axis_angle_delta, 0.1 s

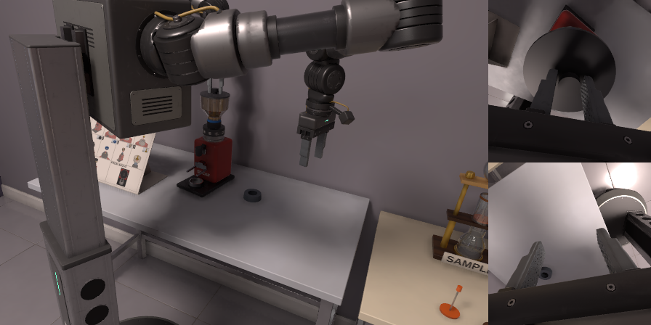R 401 -330 347, 0 0 -100, -98 -17 0, 67. L 503 238 391, 0 1 -100, 64 -77 -1, 32. Base. Camera -289 -832 703, 61 67 -42, 76 -65 6

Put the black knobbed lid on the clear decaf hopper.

right position: 0.0 0.0 0.0
left position: 0.0 0.0 0.0; rotation: 0.16 -0.98 0.09 0.1; gripper: 3.8
base: 0.0 0.0 0.0
